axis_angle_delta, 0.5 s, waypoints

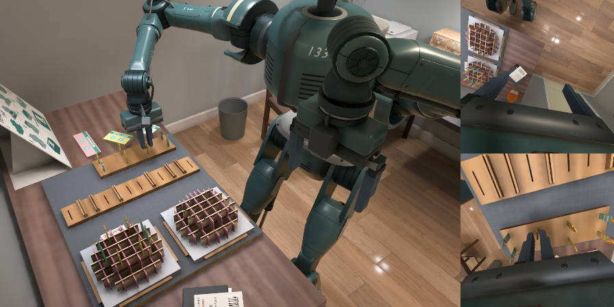R 349 -344 71, 0 0 -100, 99 -16 0, 12. L 395 284 383, 0 0 -100, 0 100 0, 110. Base. Camera 778 477 771, -53 -56 -64, -73 69 0

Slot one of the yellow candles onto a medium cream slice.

right position: 0.0 0.0 0.1; rotation: 0.29 -0.65 0.70 0.1; gripper: 0.0
base: 0.0 0.0 0.0
